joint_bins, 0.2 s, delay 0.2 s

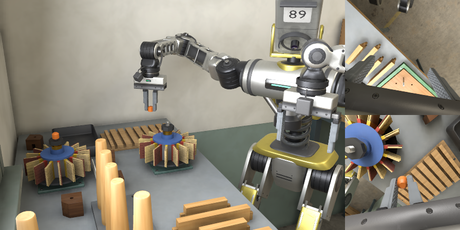R joints 58 114 -48 126 -74 93 -9, 245 -438 181, 0 -2 -100, 43 -90 1, 20. L joints 119 46 -94 113 -65 98 -112, 369 164 247, 0 0 -100, 0 100 0, 110. Torso joints 370. Base. Camera 1191 406 585, -74 -58 -32, -62 79 0

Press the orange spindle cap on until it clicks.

123 80 151 136 121 156 174 0 128 128 128 128 128 128 128 255 128 128 128 128
